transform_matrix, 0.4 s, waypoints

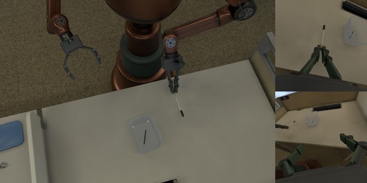R 432 -69 171, 35 75 -56, 91 -42 0, 138. L 262 340 90, 45 41 -80, 72 -69 5, 7. Camera 822 474 1338, -33 -21 -92, -51 86 -1
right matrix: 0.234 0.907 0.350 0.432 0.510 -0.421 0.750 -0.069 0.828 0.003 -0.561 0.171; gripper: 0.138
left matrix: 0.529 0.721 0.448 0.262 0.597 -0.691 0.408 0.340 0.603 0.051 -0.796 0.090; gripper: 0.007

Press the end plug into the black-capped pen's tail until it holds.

right matrix: 0.234 0.907 0.350 0.432 0.510 -0.421 0.750 -0.068 0.828 0.003 -0.561 0.171
left matrix: 0.522 0.681 0.514 0.243 0.485 -0.732 0.478 0.382 0.702 0.000 -0.712 0.040; gripper: 0.000
